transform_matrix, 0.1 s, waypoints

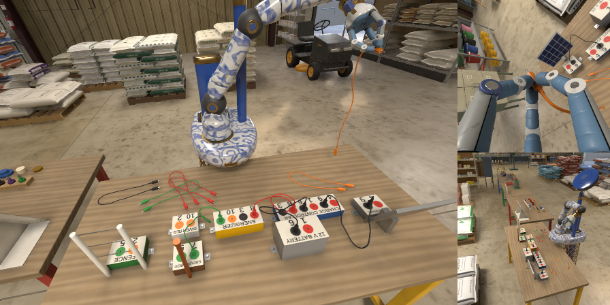R 325 497 574, 79 10 -61, -60 -7 -80, 8, tips 0 -10 144, 12 4 145, -12 4 145. Base. Camera 949 -46 714, -80 9 -60, 15 99 -6
matrix: 0.123 -0.602 0.789 0.325 -0.992 -0.075 0.098 0.497 0.000 -0.795 -0.606 0.574; gripper: 0.008; thumb: 0.000 -0.010 0.144; index: 0.012 0.004 0.145; middle: -0.012 0.004 0.145
base: 0.000 0.000 0.000

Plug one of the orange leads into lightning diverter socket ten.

matrix: 0.122 -0.598 0.792 0.325 -0.993 -0.074 0.097 0.496 0.001 -0.798 -0.602 0.586; gripper: 0.000; thumb: 0.000 -0.009 0.144; index: 0.001 0.002 0.140; middle: 0.000 0.002 0.139
base: 0.000 -0.001 0.000
